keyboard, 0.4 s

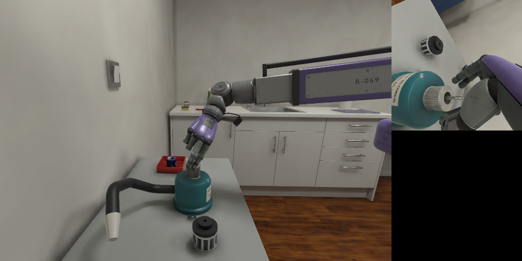R -3 215 527, -45 89 6, -14 0 -99, 57, tips 15 10 122, 24 82 123, 7 82 123, -8 29 68, -18 31 60. Base. Camera 361, 0 23 97, 100 -1 0

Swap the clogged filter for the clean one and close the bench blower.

> d10 r25 s53 q5 z25 thumb 0 -8 0 index 0 9 -1 middle 0 9 0 ring -1 2 6 little 0 1 8
